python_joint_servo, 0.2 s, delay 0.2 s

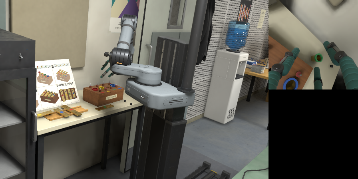R joints 41 87 47 102 77 38 -48, -2 -602 164, 18 -66 -73, 15 -72 68, 70. Torso joints 794. Base. Camera 944 1162 690, -54 -79 -30, -84 53 12
arm.servo_j([0.712, 1.513, 0.819, 1.779, 1.352, 0.665, -0.836])
arm.gripper.move(0.070)
torso.move(0.794)
base.move(0.000, 0.000, 0.000)

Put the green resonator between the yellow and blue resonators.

arm.servo_j([0.822, 1.261, 0.897, 1.640, 1.488, 0.327, -0.464])
